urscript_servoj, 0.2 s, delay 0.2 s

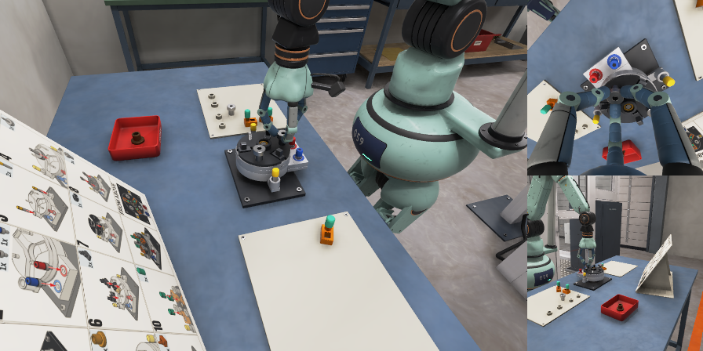R joints -11 13 127 -2 34 -12, 360 68 108, 0 0 -100, 91 41 0, 18, tips 0 -17 146, 15 8 146, -15 9 146. Torso joints 298. Base. Camera 565 538 453, -25 -69 -68, -95 30 4
servoj([-0.1853, 0.2330, 2.2135, -0.0429, 0.5901, -0.2040])
rq_move(222)
set_thumb([0.000, -0.017, 0.146])
set_index([0.015, 0.008, 0.146])
set_middle([-0.015, 0.009, 0.146])
set_torso([0.298])
set_base([0.000, 0.000, 0.0000])

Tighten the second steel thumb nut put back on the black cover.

servoj([-0.1859, 0.2305, 2.2139, -0.0460, 0.5880, 0.7649])
rq_move(248)
set_thumb([0.000, -0.002, 0.138])
set_index([-0.005, -0.001, 0.134])
set_middle([0.003, -0.002, 0.135])
